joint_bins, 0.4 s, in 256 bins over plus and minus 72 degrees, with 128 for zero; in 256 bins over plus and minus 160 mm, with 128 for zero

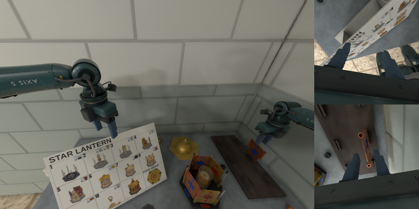R joints 78 71 -88 64 -89 79 -7, 458 -573 157, 0 0 -100, 0 -100 0, 30. L joints 113 42 -100 110 -72 90 -145, 414 158 334, 0 1 -100, -52 -85 -1, 68. Torso joints 490. Base. Camera 119 -6 620, 85 -6 -53, -7 -100 0

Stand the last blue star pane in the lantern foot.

121 125 127 124 130 120 127 70 128 128 128 128 128 128 128 158 128 128 128 128
